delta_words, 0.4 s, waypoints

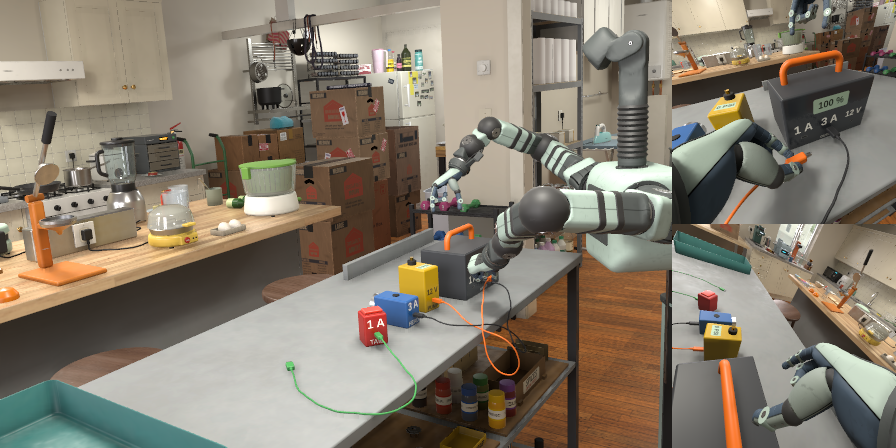R 291 343 1814, 2 93 -36, -100 1 -1, 43, tips 12 1 104, 13 77 106, 5 37 62, -9 34 56. L 358 490 1589, 37 77 53, 81 1 -58, 2, tips 14 -29 104, 13 -48 105, 5 -37 53, -8 -36 46. Base. Camera 573, -1 20 98, 100 7 0

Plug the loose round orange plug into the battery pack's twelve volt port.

R away 1t500500500i500500500m500500500r500500500 L away 1 close 2t501492498i501507498m500500500r500500500 B440400550
